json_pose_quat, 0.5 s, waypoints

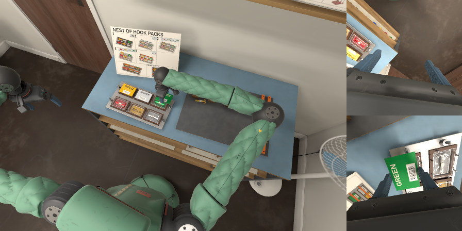R 691 -28 92, 0 -1 -100, -98 21 0, 65. L 445 471 291, 0 0 -100, -34 94 0, 110. Base. Camera 214 -148 1000, 37 5 -93, 17 -99 2
{"right": {"position": [0.691, -0.028, 0.092], "rotation": [0.005, 0.629, -0.777, 0.004], "gripper": 0.065}, "left": {"position": [0.445, 0.471, 0.291], "rotation": [0.001, -0.171, 0.985, -0.001], "gripper": 0.110}, "base": [0.000, 0.000, 0.000]}

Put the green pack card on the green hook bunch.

{"right": {"position": [0.679, 0.000, 0.069], "rotation": [0.002, 0.626, -0.780, 0.002], "gripper": 0.062}, "left": {"position": [0.445, 0.470, 0.291]}}
